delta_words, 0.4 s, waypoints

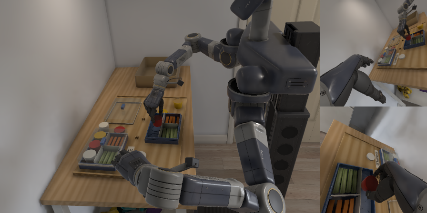R -57 685 1009, 0 100 0, -55 0 -83, 27, tips 15 17 124, 15 74 125, 6 43 66, -10 40 59, -21 40 53. L -101 539 507, -21 91 35, 48 41 -78, 96, tips 15 12 123, 21 -106 124, 4 -106 125, -13 -107 122, -28 -104 102. Base. Camera 788, -3 52 85, 100 6 0

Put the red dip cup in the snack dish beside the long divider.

R left 10 down 1 away 32 tipaway 0 close 15t501515498i501485497m500501497r500501498l500501499 L right 0 B500500500
